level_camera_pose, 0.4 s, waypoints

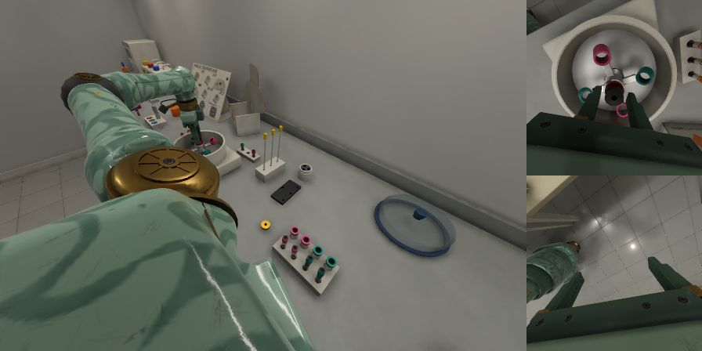R 389 332 -648, 0 100 0, 43 0 -91, 110. L -269 378 634, 1 100 0, -15 0 99, 42. Base. Head 65 43. Camera 528, 0 68 73, 100 0 0
R597583088500600500543500409110 L433595409501600500485500599042 B500500500 E500500

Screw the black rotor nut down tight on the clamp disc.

L433595409501600500487500599022
